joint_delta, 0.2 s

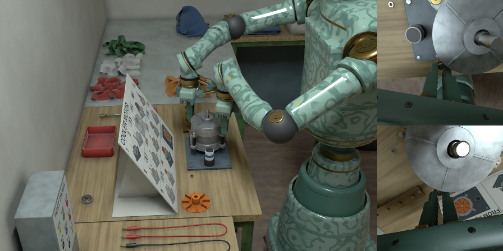R joints 83 9 -86 67 109 -104 -72, 542 -31 115, -1 0 -100, 30 95 0, 9. L joints 68 23 -73 103 107 -123 99, 435 70 117, 1 0 -100, -31 -95 0, 9. Torso joints 329. Base. Camera 634 1354 946, -5 -84 -53, -100 7 -1

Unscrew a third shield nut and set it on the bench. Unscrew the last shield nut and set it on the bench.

R498500506497499500474497 L501502497503498505524497 B500500500
